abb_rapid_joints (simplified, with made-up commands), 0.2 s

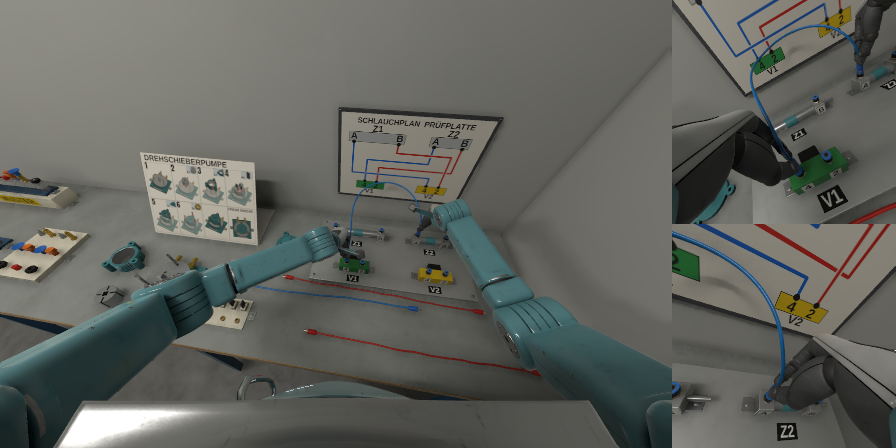R joints 34 18 -20 64 5 -57 56, 605 -297 99, 15 21 -97, 81 -58 0, 0, tips 16 35 124, 17 54 126, 6 44 71. L joints 45 10 -72 75 16 -55 71, 498 -34 93, -1 -25 -97, -100 7 -1, 0, tips 16 -37 124, 16 -57 125, 6 -44 73. Torso joints 494. Base. Head 0 49. Camera 98 1 688, 66 0 -75, 0 -100 0
T_ROB_R: MoveAbsJ [33.6,17.5,-20.0,64.4,5.2,-56.7,55.6], v10, fine, tool0;
T_ROB_R: g_MoveTo 0.0;
T_ROB_R: Set_thumb [15.9,34.8,124.4];
T_ROB_R: Set_index [16.7,53.6,126.1];
T_ROB_R: Set_middle [6.4,43.5,71.4];
T_ROB_L: MoveAbsJ [45.2,9.8,-72.2,75.3,15.9,-55.3,71.2], v10, fine, tool0;
T_ROB_L: g_MoveTo 0.0;
T_ROB_L: Set_thumb [15.8,-36.9,123.6];
T_ROB_L: Set_index [16.2,-57.1,124.9];
T_ROB_L: Set_middle [6.2,-44.0,72.6];
Set_torso [493.8];
Set_base [0.0,0.0,0.0];
Set_head [0.0,48.8];

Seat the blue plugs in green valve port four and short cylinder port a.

T_ROB_R: MoveAbsJ [33.8,17.3,-20.1,62.9,5.2,-56.1,55.5], v30, fine, tool0;
T_ROB_R: Set_thumb [15.6,42.6,122.5];
T_ROB_R: Set_index [18.1,44.8,123.3];
T_ROB_R: Set_middle [6.7,43.5,70.9];
T_ROB_L: MoveAbsJ [45.0,9.4,-72.4,74.0,15.9,-54.7,71.0], v30, fine, tool0;
T_ROB_L: g_MoveTo 0.6;
T_ROB_L: Set_thumb [15.6,-43.1,122.1];
T_ROB_L: Set_index [17.0,-51.1,123.1];
T_ROB_L: Set_middle [6.2,-43.9,71.2];
Set_head [-0.1,48.7];
